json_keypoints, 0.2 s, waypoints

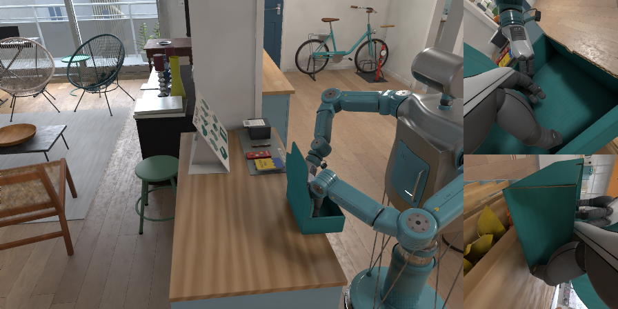R 532 -119 881, 70 -4 -71, 5 100 -1, 4, tips 15 42 123, 21 61 123, 4 62 124. L 509 44 913, 6 2 -100, 1 100 2, 63, tips 14 -6 124, 22 -82 126, 4 -86 125. Base. Camera 877 1012 1737, -7 -86 -50, -100 9 -2
{"right": {"points": [447.9, -114.1, 966.5, 531.6, -131.4, 881.4, 532.9, -107.1, 881.2], "thumb": [15.5, 41.8, 122.6], "index": [20.8, 60.7, 122.9], "middle": [4.1, 61.5, 124.1]}, "left": {"points": [502.3, 42.0, 1032.5, 509.5, 85.3, 913.3, 508.8, 2.5, 912.0], "thumb": [14.4, -6.2, 124.3], "index": [21.8, -82.1, 126.1], "middle": [4.4, -85.8, 125.3]}, "base": [0.0, 0.0, 0.000]}

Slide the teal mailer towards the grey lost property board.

{"right": {"points": [459.4, -124.9, 964.5, 547.3, -139.9, 883.6, 548.4, -119.9, 883.6], "thumb": [18.4, 61.3, 113.9], "index": [20.6, 53.3, 120.6], "middle": [4.2, 54.4, 122.0]}, "left": {"points": [500.9, 40.8, 1072.5, 507.3, 84.9, 953.6, 506.6, 2.0, 951.8], "thumb": [14.7, -7.5, 123.8], "index": [20.8, -84.8, 124.9], "middle": [4.1, -86.3, 125.1]}, "base": [0.0, -0.3, -0.001]}
